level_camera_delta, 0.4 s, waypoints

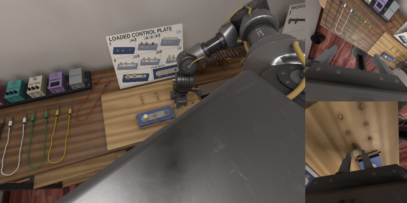R 132 699 383, 0 100 -1, 12 0 -99, 32. L -519 247 210, 0 100 0, 81 0 58, 110. Head -36 60. Camera 747, 0 87 50, 100 0 0

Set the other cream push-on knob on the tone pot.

R500516500500500500500 L500500500500500500500
